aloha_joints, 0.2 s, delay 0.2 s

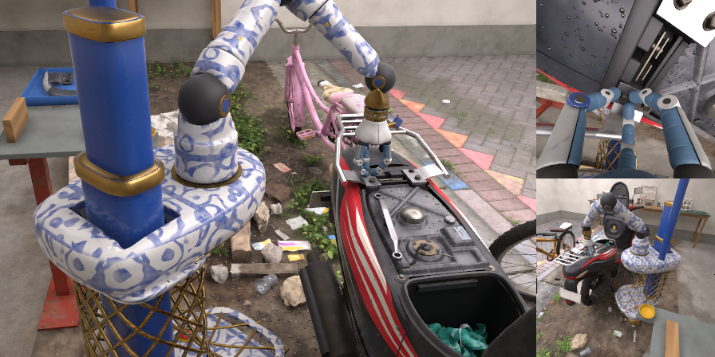R joints -12 49 -51 109 52 48 66, 455 -198 50, 0 -1 -100, -68 -73 1, 15, tips 0 -17 146, 9 9 144, -11 13 145. Torso joints 479. Base. Camera -672 -775 705, 68 55 -49, 64 -76 3
[-0.212, 0.862, -0.890, 1.910, 0.910, 0.834, 1.148, 0.11, 0.000, -0.017, 0.146, 0.009, 0.009, 0.144, -0.011, 0.013, 0.145, 0.479, 0.000, 0.000, 0.000]

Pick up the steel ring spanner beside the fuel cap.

[-0.216, 0.854, -0.894, 1.913, 0.904, 0.841, 1.148, 0.14, 0.000, -0.018, 0.147, 0.015, 0.010, 0.146, -0.016, 0.010, 0.146, 0.479, 0.000, 0.000, 0.000]
